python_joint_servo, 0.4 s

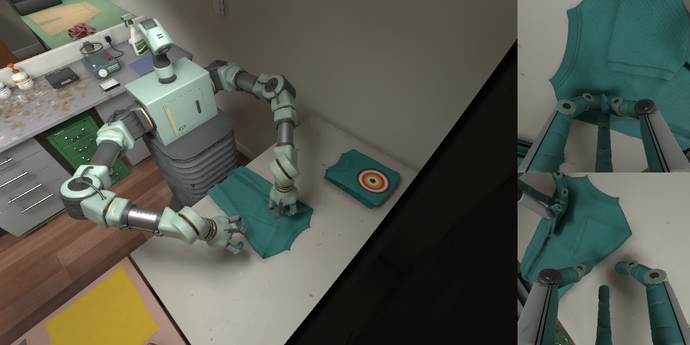R joints 108 40 -113 83 -73 72 -90, 579 -173 101, 6 47 -88, 21 -87 -45, 40, tips 0 -28 147, 24 14 147, -24 14 147. L joints 107 3 -123 60 -84 87 -97, 601 27 54, 0 1 -100, -49 -87 -1, 1, tips 0 10 144, 7 -4 143, -7 -4 143. Torso joints 245. Base. Camera 932 -343 901, -48 39 -78, 68 73 -6
right.servo_j([1.885, 0.704, -1.979, 1.447, -1.270, 1.253, -1.577])
right.gripper.move(0.040)
right.move_thumb(0.000, -0.028, 0.147)
right.move_index(0.024, 0.014, 0.147)
right.move_middle(-0.024, 0.014, 0.147)
left.servo_j([1.868, 0.044, -2.150, 1.052, -1.458, 1.510, -1.695])
left.gripper.move(0.001)
left.move_thumb(0.000, 0.010, 0.144)
left.move_index(0.007, -0.004, 0.143)
left.move_middle(-0.007, -0.004, 0.143)
torso.move(0.245)
base.move(0.000, 0.000, 0.000)

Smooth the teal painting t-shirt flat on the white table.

right.servo_j([1.868, 0.649, -1.972, 1.439, -1.267, 1.242, -1.523])
right.move_middle(-0.023, 0.014, 0.147)
left.servo_j([1.877, 0.115, -2.113, 1.089, -1.431, 1.488, -1.683])
left.gripper.move(0.026)
left.move_thumb(0.000, -0.013, 0.128)
left.move_index(-0.021, 0.012, 0.118)
left.move_middle(0.022, 0.012, 0.117)
